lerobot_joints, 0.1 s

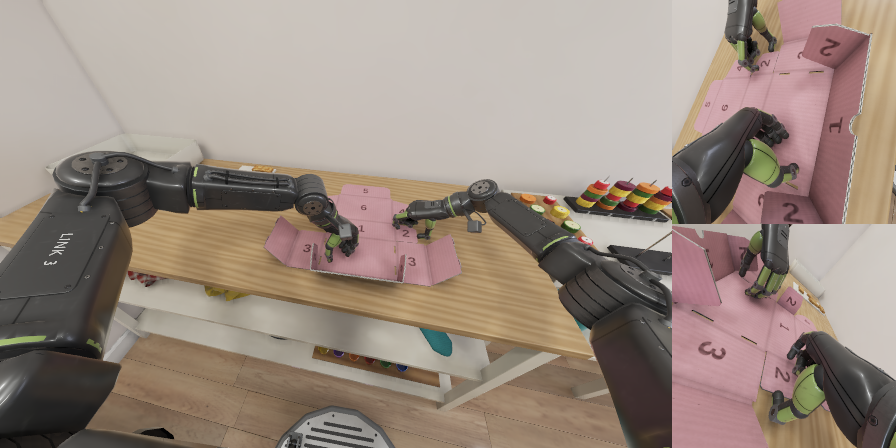R joints 73 29 -74 48 124 -66 -76, 608 -138 8, 4 25 -97, 17 95 25, 35, tips 15 12 109, 15 81 111, 6 44 74, -10 40 66, -21 39 59. L joints 98 30 -109 98 85 -51 24, 485 56 22, -15 15 -98, -67 71 21, 41, tips 15 -19 124, 21 -75 125, 4 -75 125, -12 -76 122, -28 -78 109. Torso joints 381. Base. Head 8 43. Camera 100 11 495, 73 10 -68, 14 -99 0
{"right_j1.pos": 72.8, "right_j2.pos": 29.4, "right_j3.pos": -74.3, "right_j4.pos": 48.4, "right_j5.pos": 123.9, "right_j6.pos": -65.6, "right_j7.pos": -75.9, "right_grip.pos": 37, "right_thumb_x.pos": 15.4, "right_thumb_y.pos": 12.1, "right_thumb_z.pos": 109.4, "right_index_x.pos": 15.2, "right_index_y.pos": 80.7, "right_index_z.pos": 110.6, "right_middle_x.pos": 6.2, "right_middle_y.pos": 43.9, "right_middle_z.pos": 74.3, "right_ring_x.pos": -9.7, "right_ring_y.pos": 40.5, "right_ring_z.pos": 66.1, "right_little_x.pos": -20.9, "right_little_y.pos": 39.3, "right_little_z.pos": 59.2, "left_j1.pos": 98.3, "left_j2.pos": 30.1, "left_j3.pos": -109.3, "left_j4.pos": 97.9, "left_j5.pos": 85.2, "left_j6.pos": -50.8, "left_j7.pos": 24.0, "left_grip.pos": 43, "left_thumb_x.pos": 15.2, "left_thumb_y.pos": -18.9, "left_thumb_z.pos": 124.3, "left_index_x.pos": 20.9, "left_index_y.pos": -74.7, "left_index_z.pos": 124.7, "left_middle_x.pos": 3.8, "left_middle_y.pos": -75.1, "left_middle_z.pos": 124.9, "left_ring_x.pos": -12.5, "left_ring_y.pos": -75.7, "left_ring_z.pos": 121.8, "left_little_x.pos": -27.6, "left_little_y.pos": -77.6, "left_little_z.pos": 109.3, "t1.pos": 380.7, "forward.pos": 0.0, "left.pos": 0.0, "turn_left.pos": 0.0, "pan.pos": 7.9, "tilt.pos": 43.0}

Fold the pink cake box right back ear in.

{"right_j1.pos": 72.7, "right_j2.pos": 28.7, "right_j3.pos": -74.2, "right_j4.pos": 47.8, "right_j5.pos": 124.1, "right_j6.pos": -65.8, "right_j7.pos": -76.0, "right_grip.pos": 34, "right_thumb_x.pos": 15.4, "right_thumb_y.pos": 15.3, "right_thumb_z.pos": 109.4, "right_index_x.pos": 15.2, "right_index_y.pos": 80.7, "right_index_z.pos": 110.6, "right_middle_x.pos": 6.2, "right_middle_y.pos": 43.9, "right_middle_z.pos": 74.3, "right_ring_x.pos": -9.8, "right_ring_y.pos": 40.7, "right_ring_z.pos": 66.1, "right_little_x.pos": -21.1, "right_little_y.pos": 39.3, "right_little_z.pos": 59.5, "left_j1.pos": 97.3, "left_j2.pos": 29.0, "left_j3.pos": -110.3, "left_j4.pos": 96.8, "left_j5.pos": 85.1, "left_j6.pos": -51.3, "left_j7.pos": 23.8, "left_grip.pos": 56, "left_thumb_x.pos": 15.3, "left_thumb_y.pos": -18.8, "left_thumb_z.pos": 124.3, "left_index_x.pos": 21.9, "left_index_y.pos": -99.8, "left_index_z.pos": 124.1, "left_middle_x.pos": 4.2, "left_middle_y.pos": -75.9, "left_middle_z.pos": 126.0, "left_ring_x.pos": -12.5, "left_ring_y.pos": -76.1, "left_ring_z.pos": 121.7, "left_little_x.pos": -27.5, "left_little_y.pos": -77.4, "left_little_z.pos": 109.4, "t1.pos": 380.2, "forward.pos": 0.0, "left.pos": 0.1, "turn_left.pos": 0.0, "pan.pos": 7.8, "tilt.pos": 43.0}
